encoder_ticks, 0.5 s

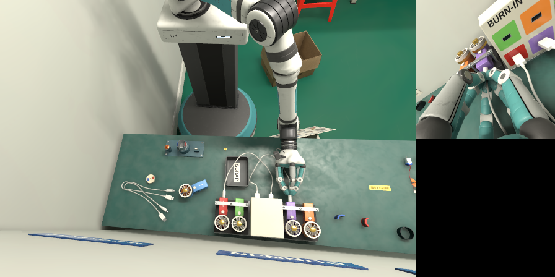R joints -52 81 83 -130 69 -13, 619 423 848, 98 9 -17, -17 -2 -98, 1, tips 0 -8 146, 10 -3 147, 6 7 147, -2 7 148, -6 -2 149. Torso joints 783. Base. Camera 776 255 1681, -36 -18 -92, -16 98 -13
1459,2964,2994,566,2832,1902,1,0,-8,146,10,-3,147,6,7,147,-2,7,148,-6,-2,149,783,0,0,2048

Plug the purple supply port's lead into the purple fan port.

1465,2970,2976,565,2824,1894,0,0,-1,141,-5,1,138,-2,-3,139,5,-6,139,8,3,140,783,0,0,2048
